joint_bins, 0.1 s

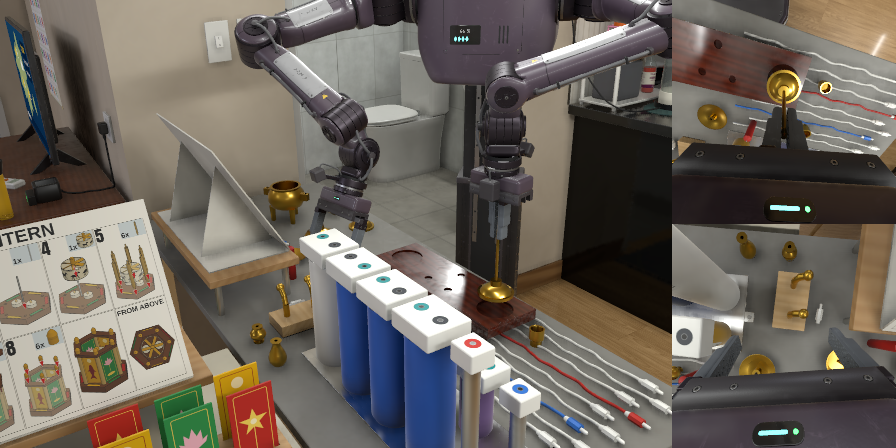R joints 71 54 -112 114 -56 -49 -7, 412 -257 151, 37 -21 -90, -50 -87 0, 110. L joints 85 27 -110 110 -70 -12 142, 373 77 207, 0 0 -100, 50 87 0, 6. Torso joints 879. Base. Camera 1552 199 733, -86 -33 -39, -34 94 -5

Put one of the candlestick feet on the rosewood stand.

128 128 128 128 128 128 128 255 127 128 127 128 129 127 128 0 128 128 128 128
